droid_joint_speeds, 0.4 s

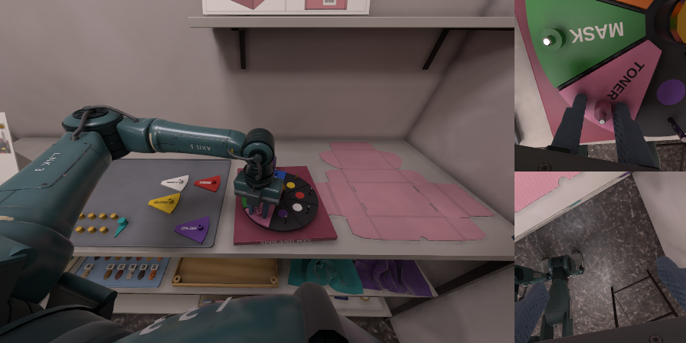R joints -6 108 18 114 -69 93 -152, 352 -398 1052, 0 0 -100, 0 -100 0, 110. L joints 92 35 -96 113 -91 85 -103, 394 100 908, 0 0 -100, -4 -100 0, 28. Torso joints 362. Base. Head 16 40. Camera 111 23 1300, 74 21 -64, 27 -96 0

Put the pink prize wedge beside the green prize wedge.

[0.00, 0.00, 0.00, 0.00, 0.00, 0.00, 0.00, 0.00, 0.05, 0.02, 0.05, 0.02, 0.07, 0.05, 0.02, 0.74, 0.000, 0.000, 0.000, 0.000, 0.00, 0.00]
